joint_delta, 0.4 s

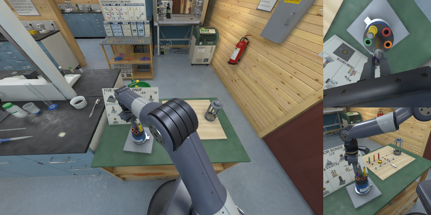R joints -73 51 56 0 74 161, 233 553 210, 1 -1 -100, -100 -3 -1, 13. Torso joints 551. Base. Head 33 49. Camera 6 198 774, 56 36 -75, 54 -84 0

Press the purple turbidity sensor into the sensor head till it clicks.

R500508503500490500487 B500500500 E499500
